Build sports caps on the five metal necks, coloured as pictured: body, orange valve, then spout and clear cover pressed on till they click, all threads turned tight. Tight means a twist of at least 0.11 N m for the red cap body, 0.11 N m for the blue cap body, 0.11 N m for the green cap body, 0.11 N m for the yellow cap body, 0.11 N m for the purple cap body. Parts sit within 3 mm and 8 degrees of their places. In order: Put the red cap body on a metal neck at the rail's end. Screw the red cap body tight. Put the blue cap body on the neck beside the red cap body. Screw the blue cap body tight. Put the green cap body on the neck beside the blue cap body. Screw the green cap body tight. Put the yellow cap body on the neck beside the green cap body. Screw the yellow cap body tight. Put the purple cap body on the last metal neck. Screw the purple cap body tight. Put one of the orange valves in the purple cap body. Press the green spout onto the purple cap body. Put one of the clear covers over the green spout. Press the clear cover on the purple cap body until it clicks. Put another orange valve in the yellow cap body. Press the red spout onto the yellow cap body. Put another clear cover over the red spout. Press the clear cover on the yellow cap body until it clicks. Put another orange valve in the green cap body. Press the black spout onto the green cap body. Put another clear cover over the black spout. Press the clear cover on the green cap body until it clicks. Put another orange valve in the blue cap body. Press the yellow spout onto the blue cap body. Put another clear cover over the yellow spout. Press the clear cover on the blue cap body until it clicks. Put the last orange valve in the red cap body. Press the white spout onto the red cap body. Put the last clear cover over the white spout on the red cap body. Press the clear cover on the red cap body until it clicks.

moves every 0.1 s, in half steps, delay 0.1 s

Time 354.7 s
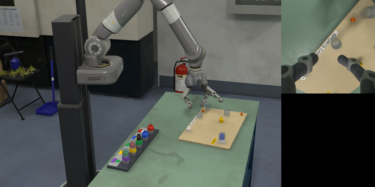C521 R568697710504600501598496521042t500466676i530625657m500531678r470624657e504551730

R520516518
R506510506
hold
R499502498
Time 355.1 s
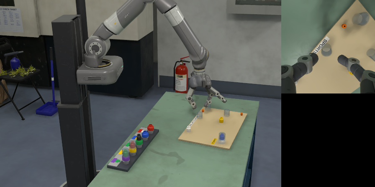C521 R572700714505600501598495522042t500466676i530625657m500531678r470624657e509555732

hold
hold
R499508498
R499516498
R500530500
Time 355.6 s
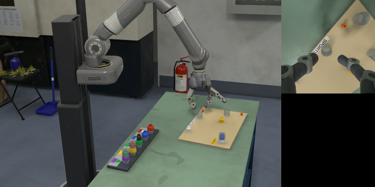C521 R572701714505600501597495522042t500466676i530625657m500531678r470624657e509555732

R500538500
R500536500
R500526500t500505500m500496500
R500516500m500495500
